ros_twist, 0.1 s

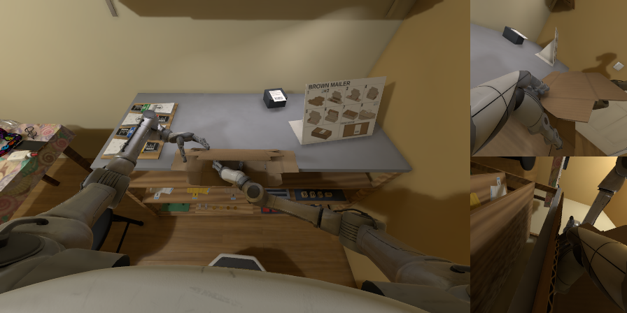R 580 77 831, 94 9 -33, -5 99 12, 104, tips 9 -9 133, 25 113 135, 6 112 136, -11 113 131. L 584 229 892, -67 -64 -38, -70 71 3, 104, tips 9 10 133, 25 -111 135, 7 -112 136, -10 -116 130. Base. Head 5 53. Camera 128 7 1491, 60 5 -80, 9 -100 0

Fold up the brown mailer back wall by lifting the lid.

right_twist: {linear: {x: 0.000, y: 0.000, z: 0.000}, angular: {x: 0.00, y: 0.00, z: 0.00}}
right_gripper: {position: 0.103}
right_thumb: {thumb_x: 0.000, thumb_y: 0.000, thumb_z: 0.000}
right_index: {index_x: 0.000, index_y: 0.000, index_z: 0.000}
right_middle: {middle_x: 0.000, middle_y: 0.000, middle_z: 0.000}
right_ring: {ring_x: 0.000, ring_y: 0.000, ring_z: 0.000}
left_twist: {linear: {x: -0.001, y: 0.005, z: -0.002}, angular: {x: 0.00, y: -0.02, z: -0.08}}
left_gripper: {position: 0.104}
left_thumb: {thumb_x: 0.000, thumb_y: 0.000, thumb_z: 0.000}
left_index: {index_x: 0.000, index_y: 0.000, index_z: 0.000}
left_middle: {middle_x: 0.000, middle_y: 0.000, middle_z: 0.000}
left_ring: {ring_x: 0.000, ring_y: 0.000, ring_z: 0.000}
cmd_vel: {linear: {x: 0.000, y: 0.000}, angular: {z: 0.00}}
head: {pan: 0.00, tilt: 0.00}
